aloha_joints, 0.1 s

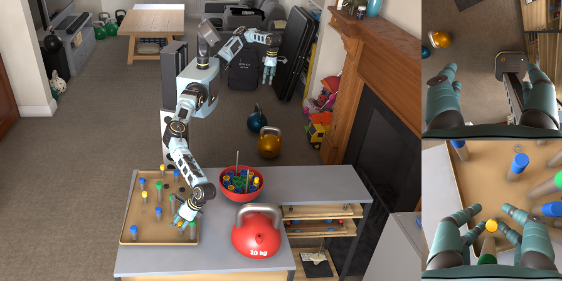R joints -1 87 -18 50 80 -96 -133, 188 -731 67, -50 -3 -86, -5 100 0, 32, tips 19 -24 131, 19 24 131, -19 17 131, -19 -16 132. L joints 150 67 -124 120 119 -99 138, 367 271 306, 0 0 -100, 0 -100 0, 112, tips 19 66 131, 19 -66 131, -19 -66 131, -19 66 131. Torso joints 571. Base. Camera 601 -1674 1158, -24 80 -56, 95 30 2
[2.617, 1.163, -2.166, 2.086, 2.085, -1.731, 2.415, 1.00, 0.019, 0.066, 0.131, 0.019, -0.066, 0.131, -0.019, -0.066, 0.131, -0.019, 0.066, 0.131, -0.018, 1.525, -0.316, 0.865, 1.394, -1.671, -2.314, 0.28, 0.019, -0.024, 0.131, 0.019, 0.024, 0.131, -0.019, 0.017, 0.131, -0.019, -0.016, 0.132, 0.571, 0.000, 0.000, 0.000]

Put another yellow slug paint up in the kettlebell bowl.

[2.617, 1.165, -2.166, 2.087, 2.084, -1.731, 2.415, 1.00, 0.019, 0.066, 0.131, 0.019, -0.066, 0.131, -0.019, -0.066, 0.131, -0.019, 0.066, 0.131, -0.078, 1.618, -0.360, 0.901, 1.529, -1.647, -2.306, 0.28, 0.019, -0.024, 0.131, 0.019, 0.024, 0.131, -0.019, 0.004, 0.127, -0.019, -0.006, 0.128, 0.572, 0.000, 0.000, 0.001]
